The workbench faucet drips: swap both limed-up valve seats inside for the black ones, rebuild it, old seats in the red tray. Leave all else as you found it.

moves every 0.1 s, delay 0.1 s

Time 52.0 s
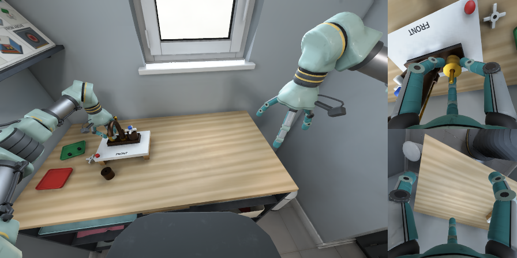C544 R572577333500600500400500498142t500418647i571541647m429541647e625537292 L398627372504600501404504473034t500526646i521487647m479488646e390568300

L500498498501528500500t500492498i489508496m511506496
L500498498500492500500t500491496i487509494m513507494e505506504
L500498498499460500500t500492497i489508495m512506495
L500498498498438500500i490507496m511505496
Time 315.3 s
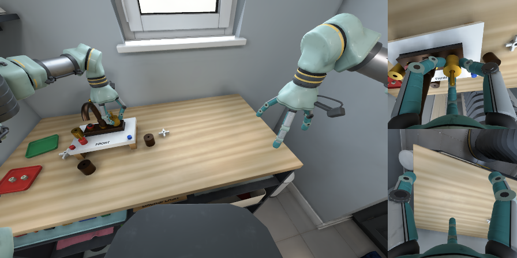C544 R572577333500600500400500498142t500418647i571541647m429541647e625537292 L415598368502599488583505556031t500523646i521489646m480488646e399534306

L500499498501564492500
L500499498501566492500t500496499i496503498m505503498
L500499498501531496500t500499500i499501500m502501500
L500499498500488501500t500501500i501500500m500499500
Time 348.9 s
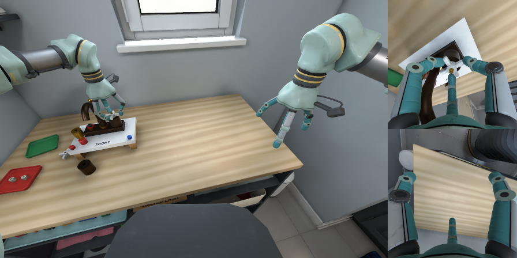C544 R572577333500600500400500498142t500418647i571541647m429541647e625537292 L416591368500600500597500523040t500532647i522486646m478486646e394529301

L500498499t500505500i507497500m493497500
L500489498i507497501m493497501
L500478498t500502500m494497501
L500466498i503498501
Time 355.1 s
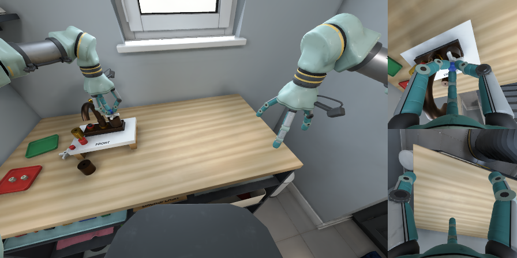C544 R572577333500600500400500498142t500418647i571541647m429541647e625537292 L415586368496600499593503537012t500514646i512493646m487492646e396526301

hold
L500499499500501500500t500494497i493504496m508505496
Lt500501500i499500500m501500500
Lt500502500i501499500m499499500
L500499499500502500500t500502500i502499500m498499500
Lt500503500i503498500m497498500
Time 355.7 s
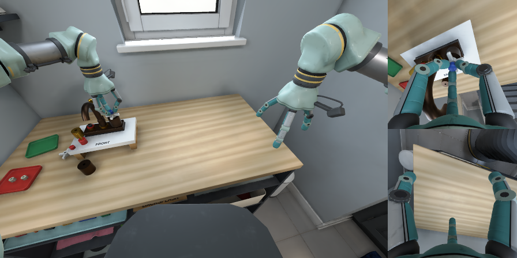C544 R572577333500600500400500498142t500418647i571541647m429541647e625537292 L415587368496600499593503536016t500516646i513492646m485491646e396526301

L500498498
L500493498500501500500t500503500i502499500
L500488498t500496500i497502500m503502500
L500487498500501500500
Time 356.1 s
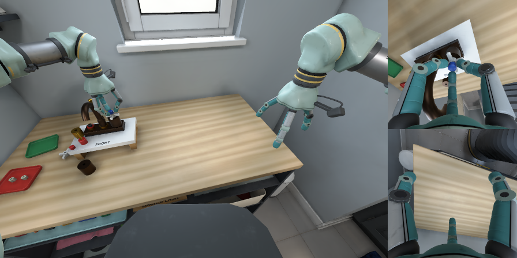C544 R572577333500600500400500498142t500418647i571541647m429541647e625537292 L415586368497600499594504535022t500519646i516491646m483490646e396525301

hold
L500495499500502500500t500496500i496502500m504502500
Lt500496500m504502500
L500499499500502500500t500496500i496502500m504502500
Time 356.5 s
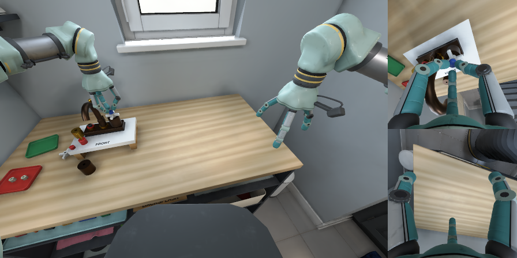C544 R572577333500600500400500498142t500418647i571541647m429541647e625537292 L415584368497600499594503534013t500514646i512493646m487492646e396524301

Lt500496500i496502500m504502500
L500499498500502500500t500496500i496502500m504502500
Lt500496500i496502500m504503500
L500499498500502500500t500496500i496503500m504503500
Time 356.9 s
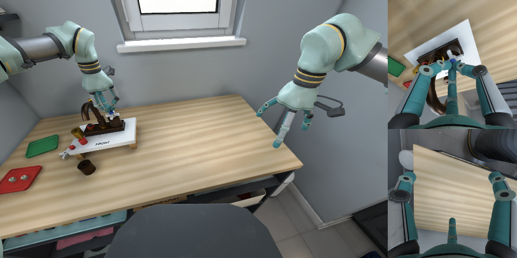C544 R572577333500600500400500498142t500418647i571541647m429541647e625537292 L415584368496600499595504532002t500508646i508495647m492495647e397524301

Li496503500m504503500
L500502499t500496498i495503497m505503497
L500505499t500495497i494504496m506504496
L500509499
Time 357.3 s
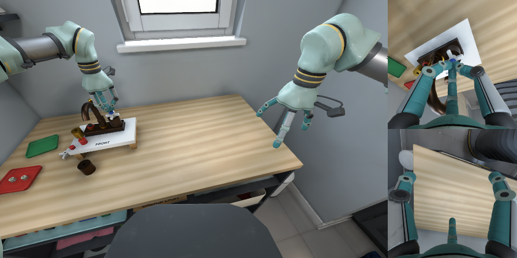C544 R572577333500600500400500498142t500418647i571541647m429541647e625537292 L415584368496600499595504531000t500507647i507496648m493496648e397524301

L500511499t500493497i491505495m508505495
L500512499
hold
Li491506495
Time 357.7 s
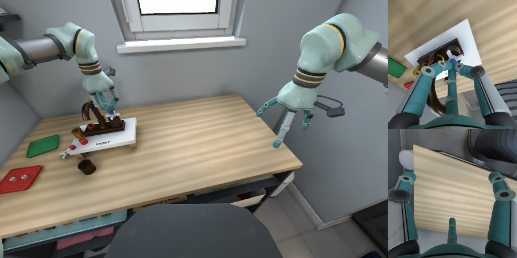C544 R571577334500600500400500498142t500418647i571541647m429541647e625537293 L415584369496600500595503531000t500506647i507495647m493495647e396525302

hold
hold
L499514498
L499517498
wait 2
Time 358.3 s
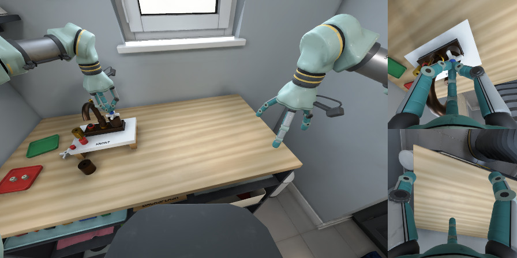C544 R571577334500600500400500498142t500418647i571541647m429541647e625537293 L415584369496600501595503531000t500506647i507495647m493495647e396525302

hold
L499505499i491506495
L499496499t500500498i497503497m503503497
L499494499498499499500t500511500i507497499m493497500
Lt500518500i514493500m487493500
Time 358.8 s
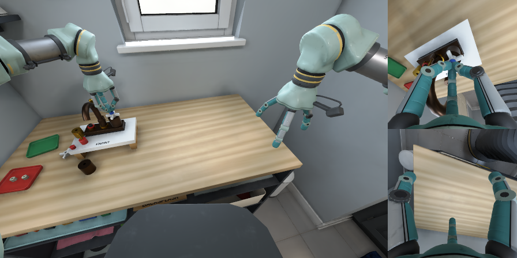C544 R571577334500600500400500498142t500418647i571541647m429541647e625537293 L415584369496600500595504531000t500506647i507495647m493495647e397525302

L500493497500498500500t500516501i514492501m486492501
L500494496501498500500
L500496497501498500500
L500499499t500494500i495503500m504502500
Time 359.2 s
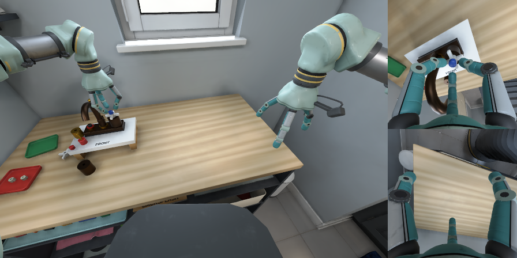C544 R572577333500600500400500498142t500418647i571541647m429541647e625537292 L415583368497600499595504532032t500524647i520488647m479488647e397523300

L500505499500501500500i495503500m505503500
L500509499500503500500t500494500i495503500
L500505498t500494500i495503500m505503500
L500496498t500504500i503498500m498499500
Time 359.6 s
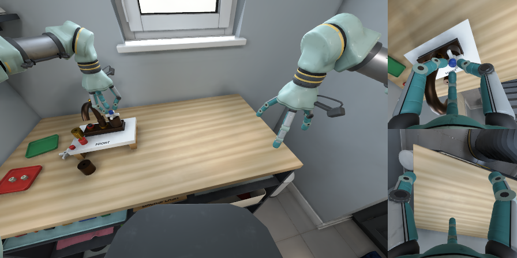C544 R572577333500600500400500498142t500418647i571541647m429541647e625537292 L415584368497600499595503531021t500518647i516491647m483490647e396525301

L500484499500499500500t500508500i506496500m495497500
L500475499500497500500
L501468499500496500500
L500463498500495500500
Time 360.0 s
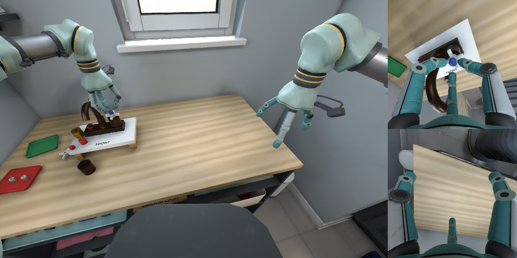C544 R572577333500600500400500498142t500418647i571541647m429541647e625537292 L415581368497600499595503532032t500524647i520488647m480488647e398522300

L496461495500487500500
L492461491500475500500
L487468487500459500500
L483475483500446500500
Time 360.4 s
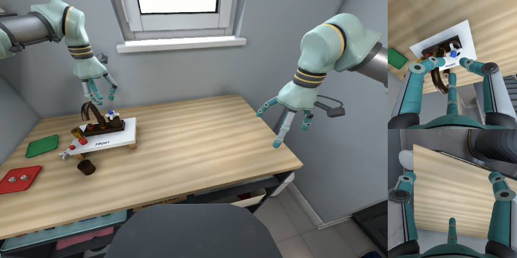C544 R572577333500600500400500498142t500418647i571541647m429541647e625537292 L414569367497600499589503546033t500525647i521487647m479488647e399516299

L480483481500437500500
L479487480500434500500
L478491480500432500500
L478494480500432500500
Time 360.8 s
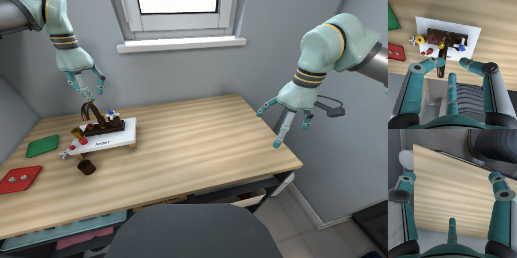C544 R572577333500600500400500498142t500418647i571541647m429541647e625537292 L409564363498600497552503585033t500525647i521487647m479488647e396515295

L478496479500431499500
L479497480500431499500
L479497480500431500500
L479499480500431500500
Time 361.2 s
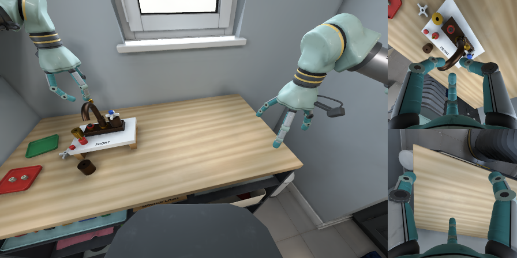C544 R572577333500600500400500498142t500418647i571541647m429541647e625537292 L402563357501600497474503597033t500525647i521487647m479488647e388516288

L478502479500431500500
L478507478500431499500
L478514479500431499500
L479521480500432499500
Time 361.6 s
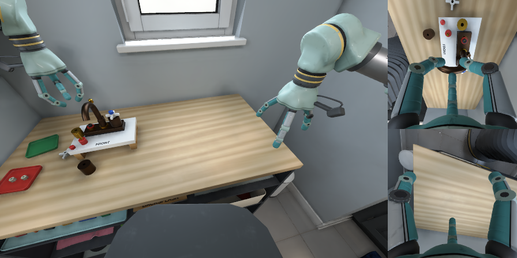C544 R572577333500600500400500498142t500418647i571541647m429541647e625537292 L396564351503600499423503563033t500525647i521487647m479488647e382519284

L482530483500439500500
L485537485500450500500
L491541490499466500500
L495542494
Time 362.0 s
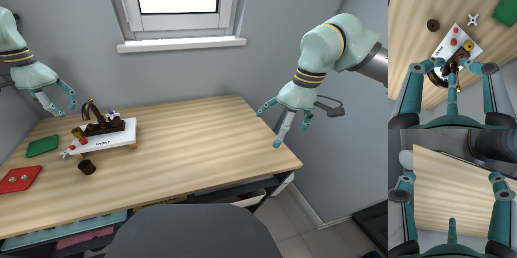C544 R572577333500600500400500498142t500418647i571541647m429541647e625537292 L390572346503600501400503503033t500525647i521487647m479488647e375526278

L499541497
L500540498
L501535498
L500528498
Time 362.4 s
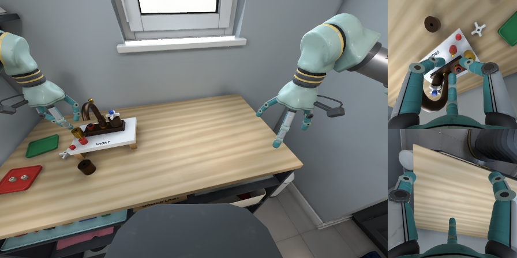C544 R572577333500600500400500498142t500418647i571541647m429541647e625537292 L389585345503600500401503487033t500525647i521487647m479488647e371534276

L501518498501500500500
L500509499
hold
hold
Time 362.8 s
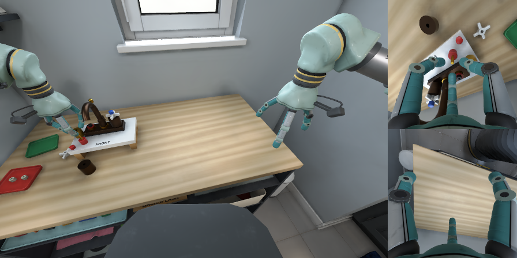C544 R572577333500600500400500498142t500418647i571541647m429541647e625537292 L389592345503600501401504486033t500525647i521487647m479488647e370538276

hold
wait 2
L501508499
L501517499
L501526499
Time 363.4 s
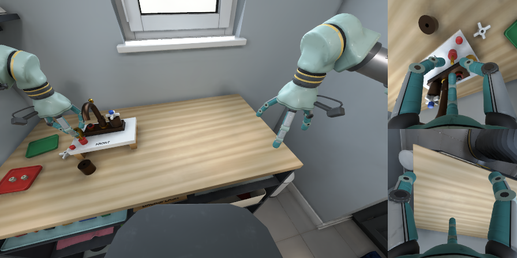C544 R572577333500600500400500498142t500418647i571541647m429541647e625537292 L389593345503600501401503486033t500525647i521487647m479488647e370539276

L501530498
L500529499
L500525498t500495500i495503500m504502500
L500517499500501500500t500494500m505503500
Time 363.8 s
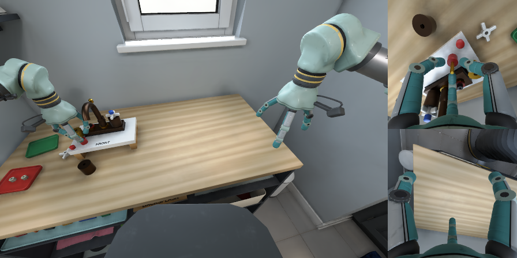C544 R572577333500600500400500498142t500418647i571541647m429541647e625537292 L389601345503600501401503487033t500525647i521487647m479488647e369542276

Lt500494500i494504500m505503500
L501503499t500497499i496503499m503502499
L501499499500502500500t500493497i491505496m508505496
Lt500490495i487508493m512507493
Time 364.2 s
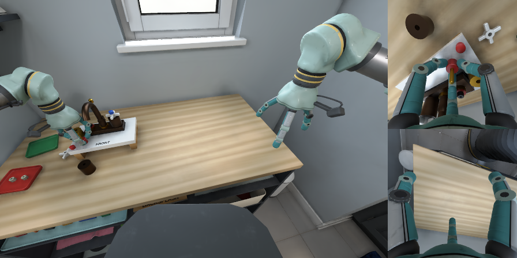C544 R572577333500600500400500498142t500418647i571541647m429541647e625537292 L389606345503600501401503487022t500519647i516490647m483490647e369544276

L501497499500502500500
L501490499t500490496i488508493m512507494
L501480500t500491496i488507494m511506495
L501468510i489507494
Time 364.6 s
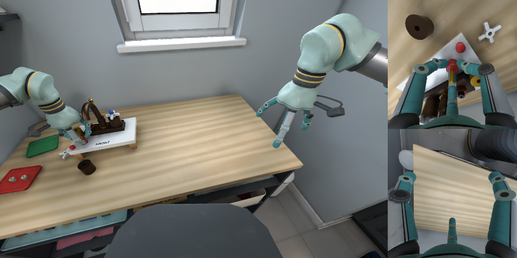C544 R572577333500600500400500498142t500418647i571541647m429541647e626537292 L389605345503600501401503489020t500518646i515491647m484491646e369544276

L502459522500499500500
L504458538500498500500
L505464546500497500500
L505481541
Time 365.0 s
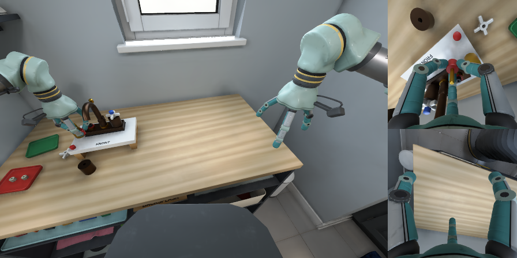C544 R572577333500600500400500498142t500418647i571541647m429541647e626537292 L389594352504600501401504488020t500518646i515491647m484491646e376538284

L504498528
L502506514
L500506505
hold
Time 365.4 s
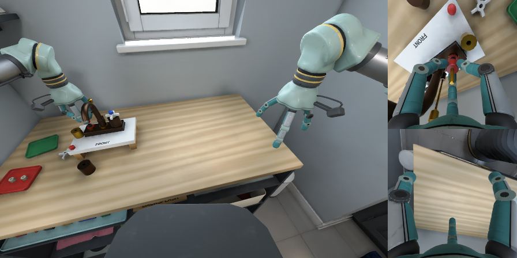C544 R572577333500600500400500498142t500418647i571541647m429541647e625537292 L390592361504600500401504487020t500518646i515491647m484491646e380537290

hold
hold
hold
hold
hold
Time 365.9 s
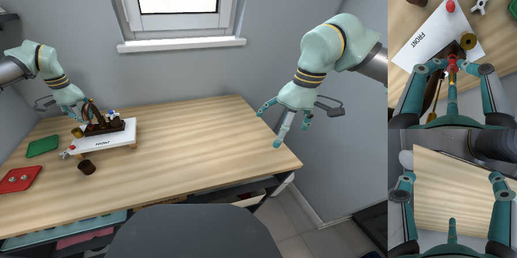C544 R572577333500600500400500498142t500418647i571541647m429541647e625537292 L390593362504600501401504487020t500518646i515491647m484491646e381538291

L501500498
L501502498
L501504499500500501500
L500506499499500501500
L500507499
L500507499
